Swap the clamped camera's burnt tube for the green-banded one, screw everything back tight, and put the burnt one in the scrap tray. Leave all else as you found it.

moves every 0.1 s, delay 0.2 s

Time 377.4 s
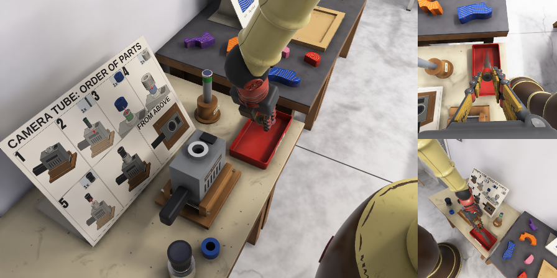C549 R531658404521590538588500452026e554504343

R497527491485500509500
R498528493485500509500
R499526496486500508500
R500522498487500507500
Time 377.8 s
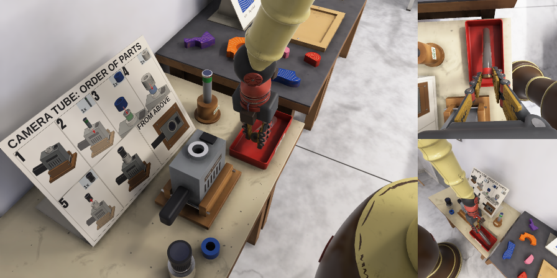C549 R529671400509598515588500452026e551508358

R501517499490500506500
R501511499494500505520
R501504499497500503500
hold
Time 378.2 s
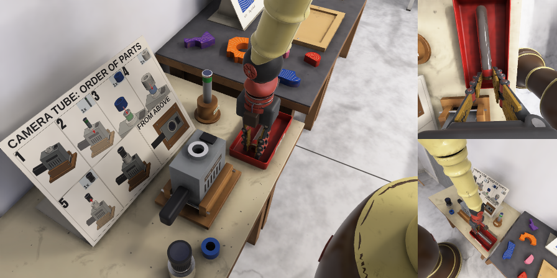C549 R529679400501600501588500452025e550513369

hold
hold
hold
hold
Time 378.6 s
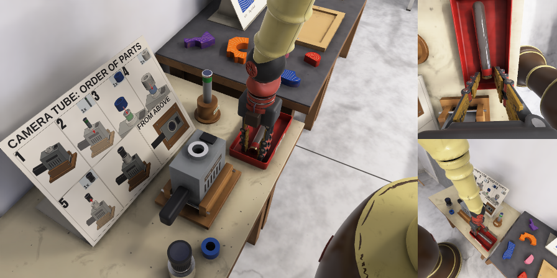C549 R529680400500600500588500452042e551513370

hold
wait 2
R500498498
hold
R500498499
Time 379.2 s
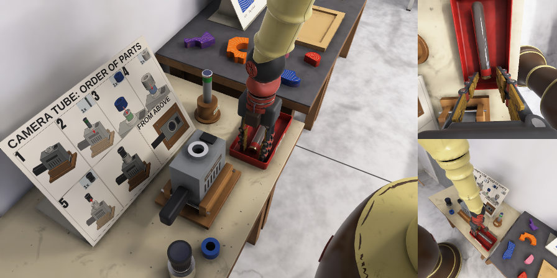C549 R529680400500600500588500452046e551513370

hold
hold
R500486499
R500473499
R498459502
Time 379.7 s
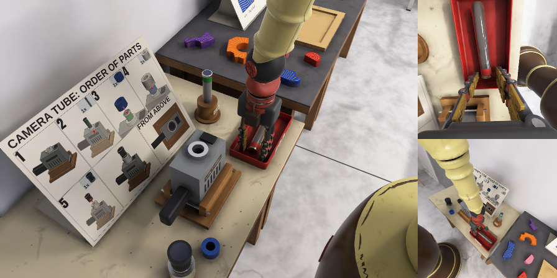C549 R528678400500600500588500452046e551512369

R497453505
R490451513
R483454521
R479457527
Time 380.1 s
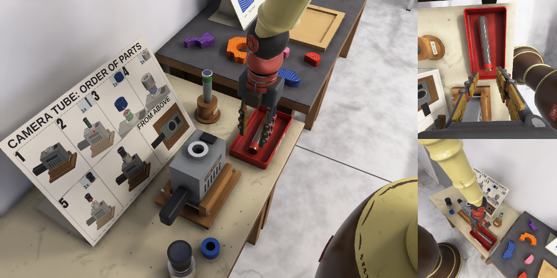C549 R527662401500600500588501452046e556503362

R477458530
R476460531
R474464532
R472475535
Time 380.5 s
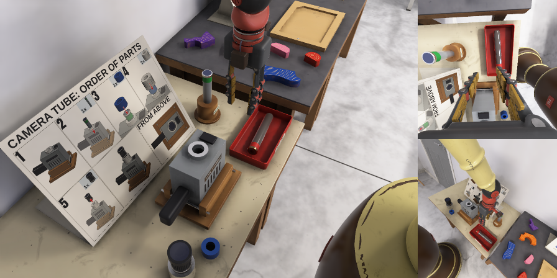C549 R517642414500600500588500452046e559496357

R469487539
R471498538
R475503532
R482503523
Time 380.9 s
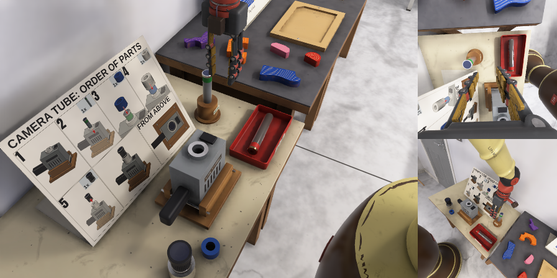C549 R504636430500600499588499452046e553502364

R488501514
R495499506
R499498501
hold
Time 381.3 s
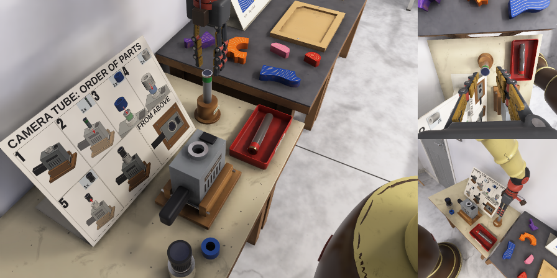C549 R498637437500600499588499452046e550508368

hold
R499506499
R499513500
R499518500
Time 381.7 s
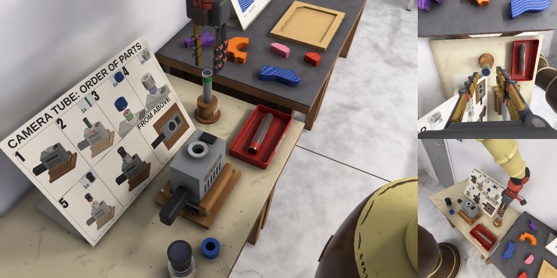C549 R498637438500600500588500452046e550508368

R499517500501500500472
R500513499
R501508498
R501503498
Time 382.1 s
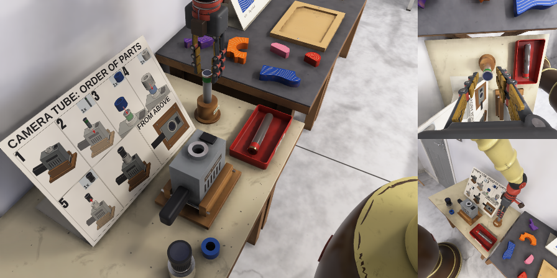C549 R497645438500600500588500452046e548511371

hold
hold
hold
hold
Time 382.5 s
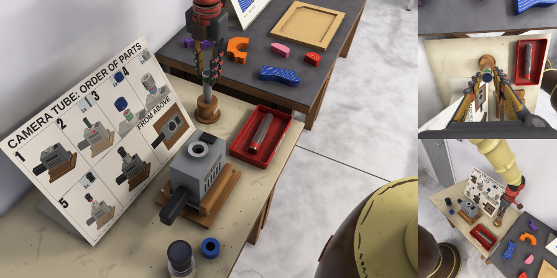C549 R497647438500600500588500452027e547513371

R500486499
R500473499
R500460499
R501456498500500500490
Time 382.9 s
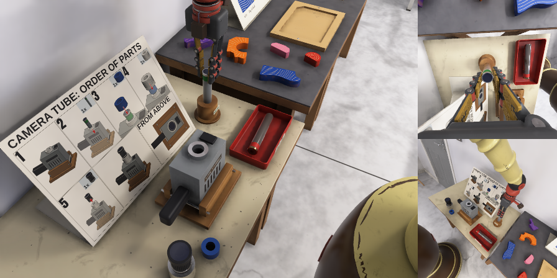C549 R497642438500600500588500452026e548510370

R500454494
R499456488
R498460476
R498464463
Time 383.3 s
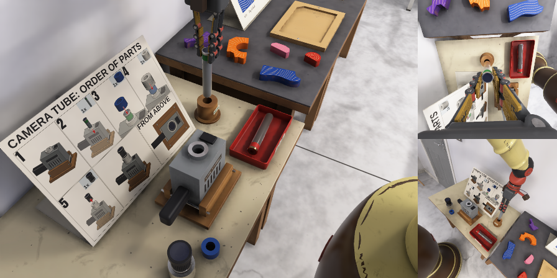C549 R497624436500600501588500452026e552502363

R497469453
R497473450
R497476449
R497478448
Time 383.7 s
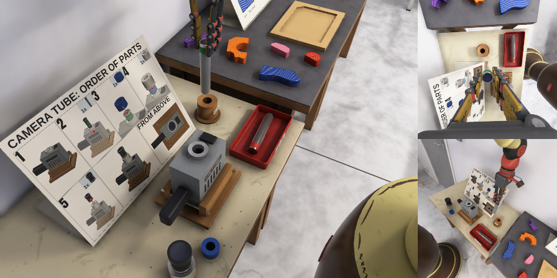C549 R496611418500600501588501452026e557491349

R497482447
R497487446
R497492445
R497496445
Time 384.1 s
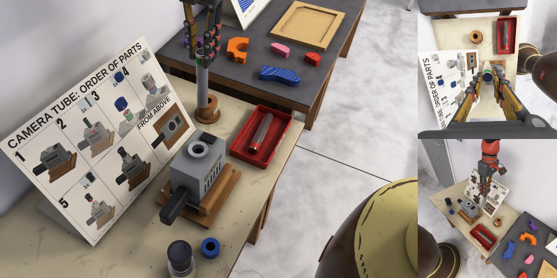C549 R495604396500600501588501452026e563483334

R498500450
R498503459
R499508474
R500511488
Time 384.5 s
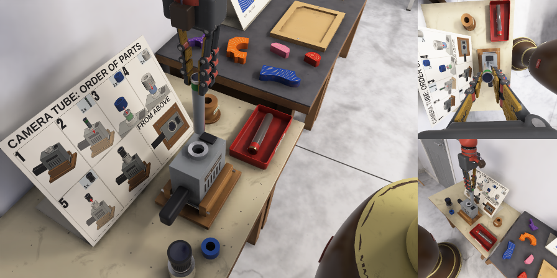C549 R494604377500600501588500452026e566480326

R501508497
hold
hold
R502498499
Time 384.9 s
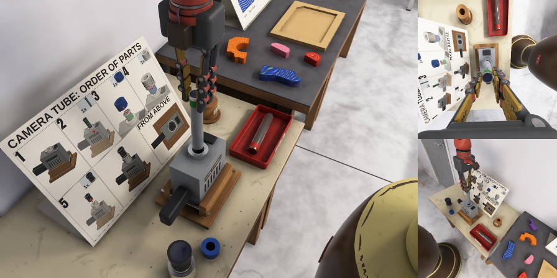C549 R493608372500600500588500452026e566480324

hold
hold
R502499501
hold
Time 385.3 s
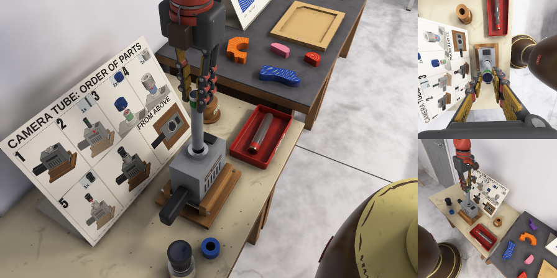C549 R493608372500600500588500452026e566480324

hold
hold
R502503501
R503507501
R503510501
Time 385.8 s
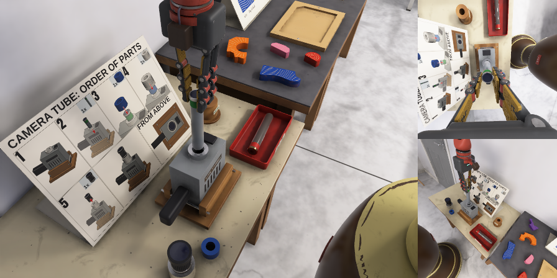C549 R493608372500600500588500452026e566480324

R502511501
R502518500
R502525500e483506511
R501531500e480509513
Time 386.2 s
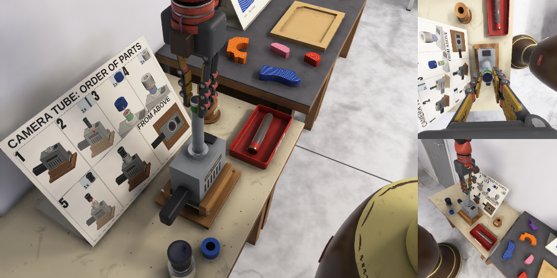C549 R493612372500600500588500452026e564481326

R501534500e478511514
R502536499
R502533500
R502527500
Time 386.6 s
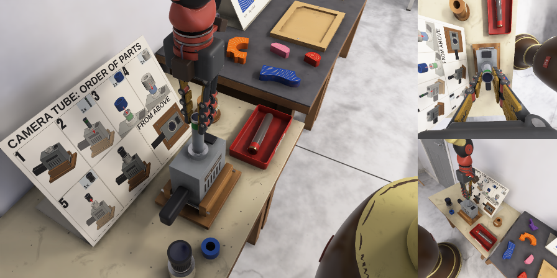C549 R493627372501600500588499452026e555486332

R502520500
R502514500
R502509500
R502504500
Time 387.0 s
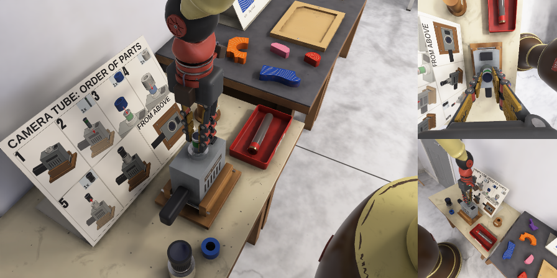C549 R493638372500600500588500452026e551490335

hold
hold
R502499500500500500520
hold
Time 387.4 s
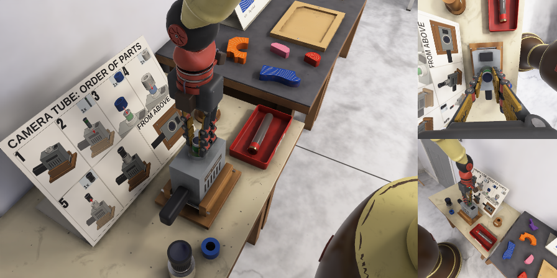C549 R493641372500600500588500452026e549491335

hold
hold
hold
hold
hold
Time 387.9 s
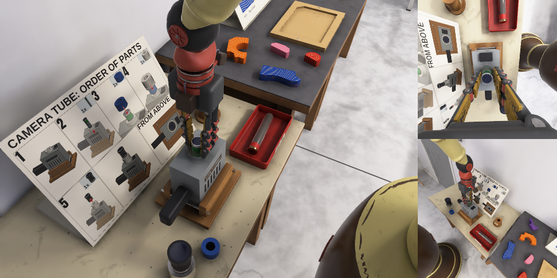C549 R494641372500600500588500452036e549491335

hold
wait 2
R501486501
R502474498500500500510
R504468487
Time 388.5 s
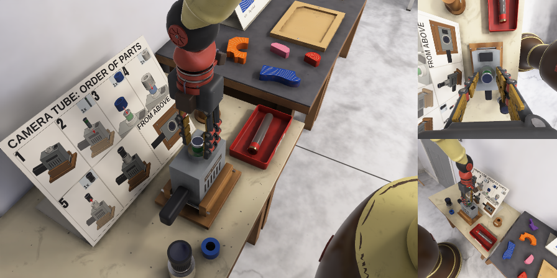C549 R493641372500600500588500452046e550490335

R506472472
R507482458
R509493449
R510499445
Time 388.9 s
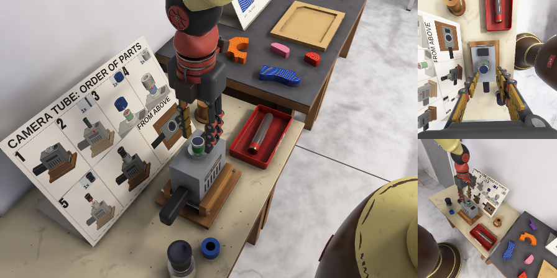C549 R495630367500600501588500452048e556485329

R509502446
R509513451
R509527458
R506541472
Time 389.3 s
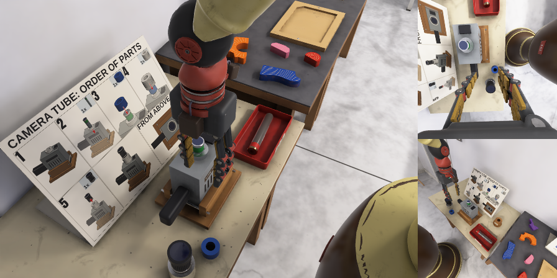C549 R498629344500600501588501452056e562481318

R504550486
R502554496
R502554500
R502549500
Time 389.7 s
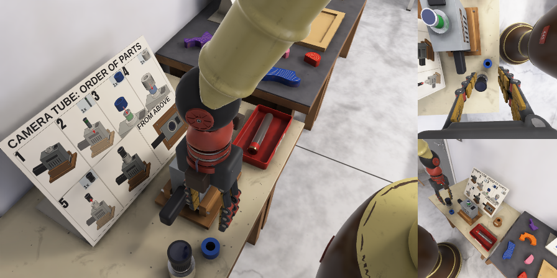C549 R500648331501600501588500452056e547490318

R503542500
R502531500
R502521501
R501509501
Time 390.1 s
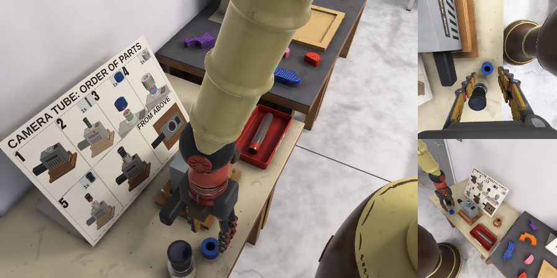C549 R500666331501600500588499452056e535499321

hold
R502499500
hold
R501501500
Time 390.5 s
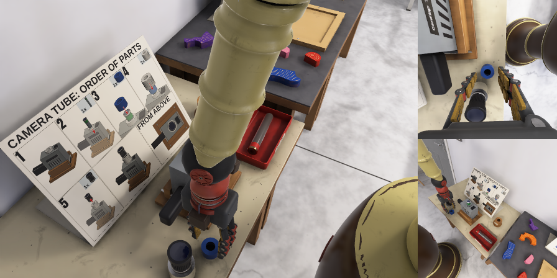C549 R500672331500600500588500452056e531503323

R500509500
R501517500500500501474
R501519500
R501514500
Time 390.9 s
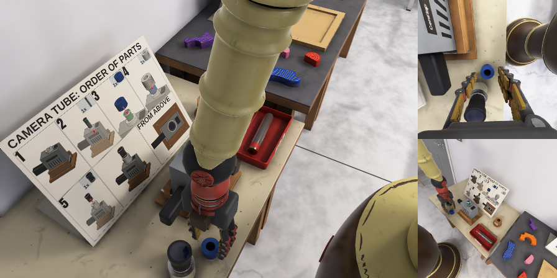C549 R500674331500600500588500452056e530505323

R502507500
hold
R501498500
hold
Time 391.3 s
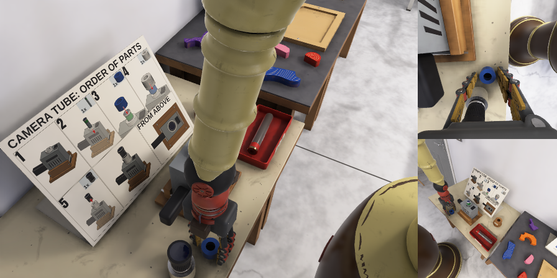C549 R500681331500600500588500452051e525510324

hold
hold
hold
hold
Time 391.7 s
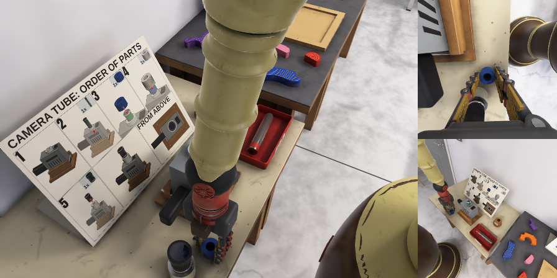C549 R500680331500600500588501452039e525510324

hold
R501488500
R501476500
R501465500
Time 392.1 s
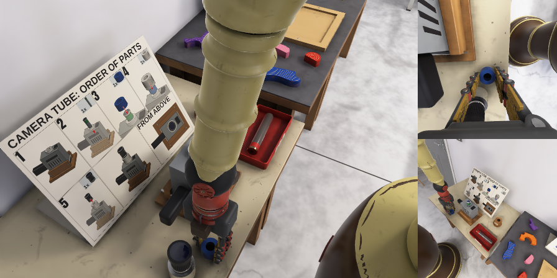C549 R500680331500600500588500452039e525510324

R502459500
R501452501
R501448501
R501447501
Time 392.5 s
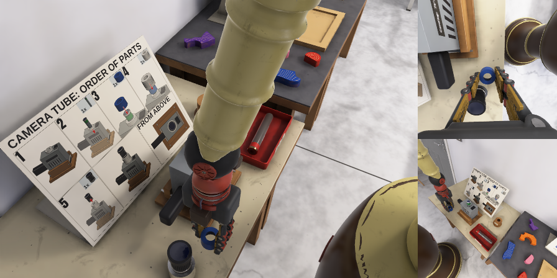C549 R500665331499600500588501452039e535500321

R501447502
R499448508
R498451516
R496461529
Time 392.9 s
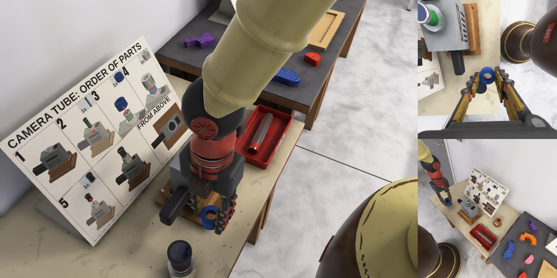C549 R500641332499600500588501452039e557484316

R494473541500500499500
R492485549
R492494552
R493499551
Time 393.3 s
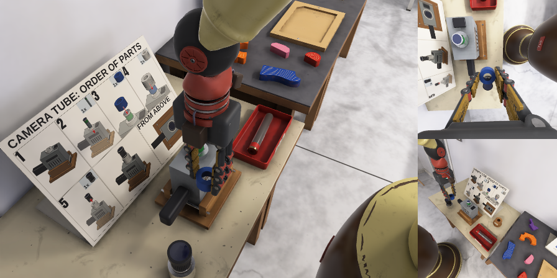C549 R497628348499600499588500452039e562482320

R494500547
R496502540
R497505531
R499509518
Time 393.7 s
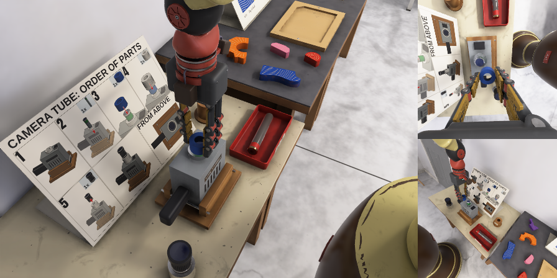C549 R494629367500600499588500452039e557485329

R500510508
R501507502
hold
hold
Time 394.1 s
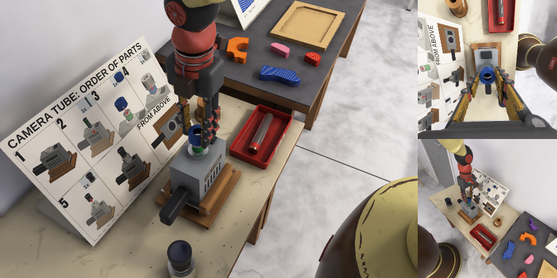C549 R493632372500600500588500452039e554487332

hold
R501501500
R501503500
R501504500
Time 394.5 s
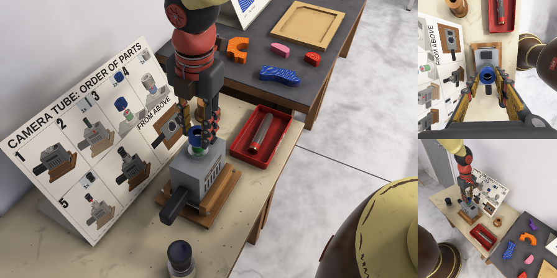C549 R493633372500600500588500452039e554488332

R501504500
R502503500
hold
hold
